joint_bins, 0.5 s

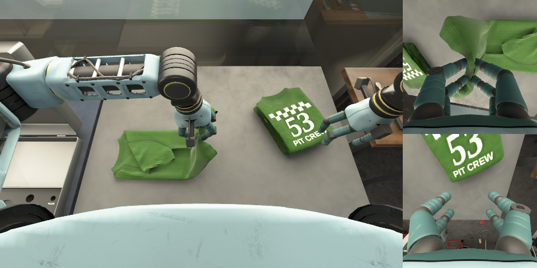R joints 71 97 -81 131 85 -80 124, 332 -365 200, 0 1 -100, 0 -100 -1, 64, tips 18 -40 131, 19 39 131, -19 39 131, -19 -40 131. L joints 74 29 -87 119 75 -83 0, 351 3 185, 1 -16 -99, -1 99 -16, 3, tips 19 11 129, 19 -8 129, -19 -10 130, -19 9 129. Torso joints 780. Base. Head 0 64. Camera 115 -2 658, 43 0 -90, 0 -100 0

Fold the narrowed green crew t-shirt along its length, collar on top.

128 128 128 128 128 128 128 146 128 128 128 128 128 128 128 128 128 128 128 128 123 170 133 150 132 145 107 0 128 128 128 128 128 128 128 128 128 128 128 128 128 128 128 128 128 128
